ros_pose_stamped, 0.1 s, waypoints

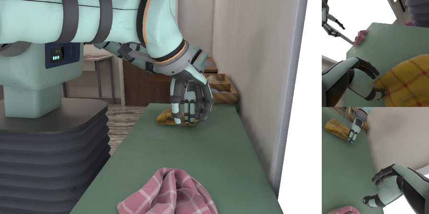R 474 -226 142, -1 0 -100, 70 71 -1, 39, tips 13 14 105, 18 65 105, 4 65 105. L 463 78 32, 0 4 -100, 0 100 4, 34, tips 12 -16 104, 18 -63 105, 3 -63 105. Base. Camera 489 -668 297, -15 95 -29, 99 15 -1
right_pose: {position: {x: 0.4740, y: -0.2261, z: 0.1421}, orientation: {x: -0.378, y: -0.926, z: 0.002, w: 0.003}}
right_gripper: {position: 0.0386}
right_thumb: {thumb_x: 0.0125, thumb_y: 0.0137, thumb_z: 0.1046}
right_index: {index_x: 0.0178, index_y: 0.0649, index_z: 0.1055}
right_middle: {middle_x: 0.0036, middle_y: 0.0648, middle_z: 0.1052}
left_pose: {position: {x: 0.4631, y: 0.0775, z: 0.0320}, orientation: {x: -0.001, y: -1.000, z: -0.019, w: 0.002}}
left_gripper: {position: 0.0342}
left_thumb: {thumb_x: 0.0121, thumb_y: -0.0161, thumb_z: 0.1042}
left_index: {index_x: 0.0180, index_y: -0.0627, index_z: 0.1051}
left_middle: {middle_x: 0.0032, middle_y: -0.0631, middle_z: 0.1049}
base: {forward: 0.0000, left: 0.0000, turn_left: 0.000}

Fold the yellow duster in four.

right_pose: {position: {x: 0.4739, y: -0.2257, z: 0.1422}, orientation: {x: -0.385, y: -0.923, z: 0.001, w: 0.004}}
right_thumb: {thumb_x: 0.0123, thumb_y: 0.0131, thumb_z: 0.1046}
right_index: {index_x: 0.0178, index_y: 0.0647, index_z: 0.1055}
right_middle: {middle_x: 0.0036, middle_y: 0.0656, middle_z: 0.1052}
left_pose: {position: {x: 0.4644, y: 0.0776, z: 0.0481}, orientation: {x: -0.002, y: -1.000, z: -0.022, w: 0.000}}
left_gripper: {position: 0.0352}
left_thumb: {thumb_x: 0.0122, thumb_y: -0.0152, thumb_z: 0.1042}
left_index: {index_x: 0.0179, index_y: -0.0632, index_z: 0.1050}
left_middle: {middle_x: 0.0032, middle_y: -0.0638, middle_z: 0.1049}
base: {forward: 0.0000, left: -0.0001, turn_left: 0.000}
